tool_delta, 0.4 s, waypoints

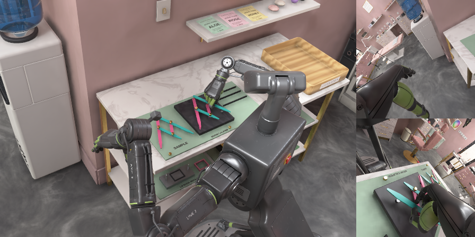R 260 1235 1399, -3 100 3, -55 1 -84, 3, tips 18 33 107, 19 58 108, 7 44 65, -10 42 57, -22 41 52. L -132 933 793, 0 100 0, 78 0 -62, 96, tips 15 12 123, 21 -106 124, 4 -106 125, -13 -107 122, -28 -104 102. Base. Camera 1289, 5 69 72, 100 -7 0

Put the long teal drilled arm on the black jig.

R500499507501499499497t501503498i501496498m500500500r500499501l501499501 L500500500500500500500 B500500500
